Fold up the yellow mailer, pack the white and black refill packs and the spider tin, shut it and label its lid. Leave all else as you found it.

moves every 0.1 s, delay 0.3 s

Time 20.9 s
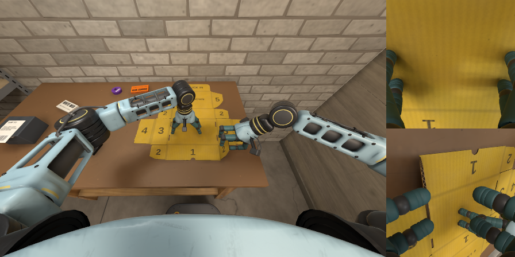C555 R532613313439579500421439499037t519475610i519528613m481528613r481475610e624567264 L494630341500600501400500500112t518566631i519434631m481434632r481566631e429574301 E500555

R473514500t500491505r500492505
R476518499t500489505r500491505
R479519499500500501500t500498501r500493503 L501506498t501498501
R482519499t500502498 Lm500502500r500496501
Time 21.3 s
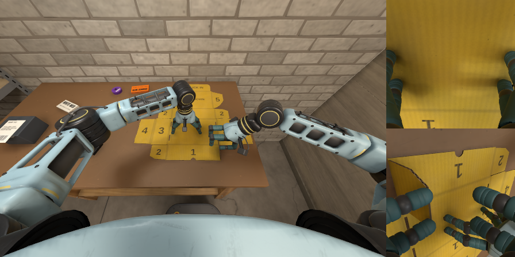C555 R522614313439579500421439499035t519477610i519528613m481528613r481477610e620571271 L495630341500600501400500500112t519565631i519434631m481433631r481565631e429574301 E500555

R485519499t500502499i500497499m500497499r500502499
R489518499t500504499i500493498m500493498r500509497
R493517499t500501499i500501500m500501500r500503497 Li500501500r500495502
R496514499 Lt500497502m500501501
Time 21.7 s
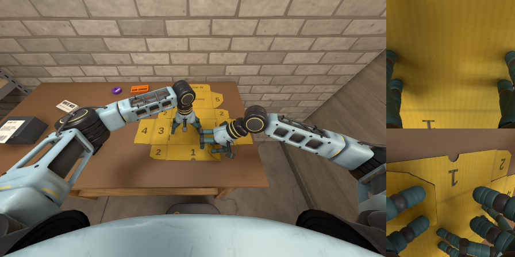C555 R515620312438579499421438499042t519470614i519528613m481528613r481469615e615576275 L495630340500600500400500500112t519566631i519434631m481434631r481566631e429574301 E500555

R498509500i500504501m500504501
R504494500
R515474500r500499500
R527458500t500499500
